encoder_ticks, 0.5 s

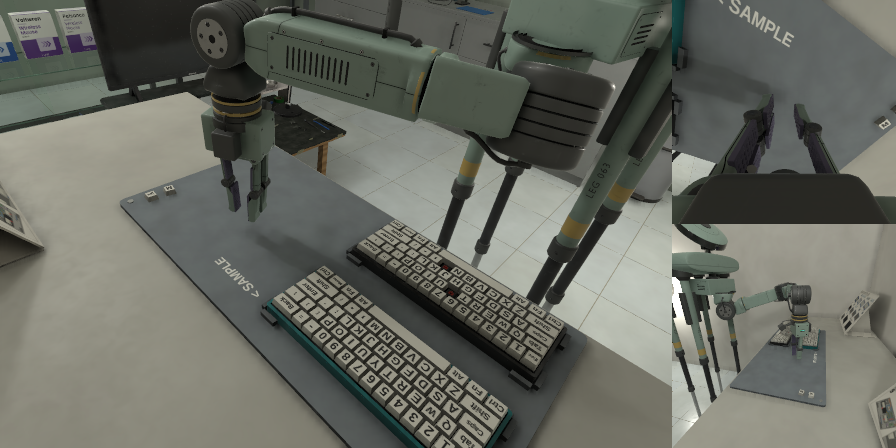R joints -34 106 86 95 -107 -92 -98, 727 -139 64, -1 1 -100, 59 -81 -1, 26. Torso joints 618. Camera 949 334 440, -51 -59 -62, -79 60 8
1664,3255,3032,3134,835,996,928,26,618

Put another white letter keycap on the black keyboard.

1941,3233,3094,2795,868,978,1258,26,618
